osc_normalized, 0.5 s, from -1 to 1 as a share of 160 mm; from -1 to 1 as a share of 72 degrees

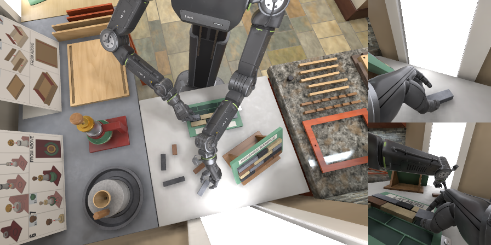R 425 56 42, -5 65 -76, 83 45 33, 9, tips 13 24 104, 13 54 105, 5 37 53, -8 35 47, -18 35 43. L 703 193 38, 64 -18 -75, -31 -95 -3, 19, tips 13 -18 104, 13 -62 106, 5 -37 62, -8 -34 56, -18 -33 50. Base. Camera 718 96 938, -27 -8 -96, -29 96 0

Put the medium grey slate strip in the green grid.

[-0.008, 0.009, -0.051, 0.045, 0.021, 0.016, 1.00, 0.000, 0.000, 0.000, 0.000, 0.000, 0.000, 0.000, 0.000, 0.000, 0.000, 0.000, 0.000, 0.000, 0.000, 0.000, 0.086, -0.017, -0.116, 0.000, 0.000, 0.000, 0.53, 0.000, 0.000, 0.000, 0.000, 0.000, 0.000, 0.000, 0.000, 0.000, 0.000, 0.000, 0.000, 0.000, 0.000, 0.000, 0.000, 0.000, 0.000]
